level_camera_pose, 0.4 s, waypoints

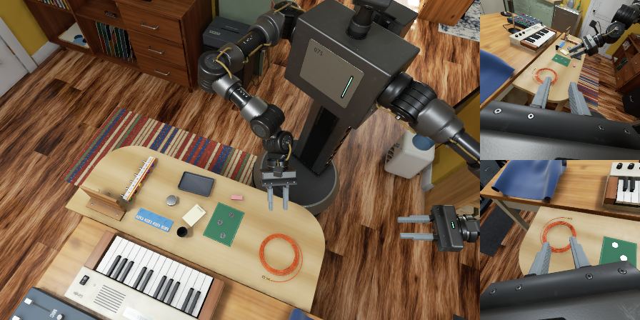R 150 873 331, 5 64 -77, -100 -4 -9, 35. L 468 755 228, -91 39 12, 12 -2 99, 33. Base. Camera 1054, 3 87 50, 100 -3 0
R537718333505564423400496491035 L617689307409539512512498599033 B500500500

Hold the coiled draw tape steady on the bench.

R529752312477572434405500532035 L607665318408534519520500598033
